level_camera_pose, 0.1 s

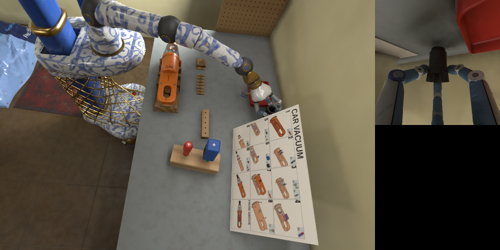R 449 729 444, 67 58 -46, 73 -41 55, 36, tips 0 -29 146, 24 16 146, -17 10 143. Base. Camera 1582, 8 90 44, 100 -8 0
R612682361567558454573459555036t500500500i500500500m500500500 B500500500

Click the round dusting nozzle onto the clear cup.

R611679362567558454573460555022t500509497i492487495m501499500
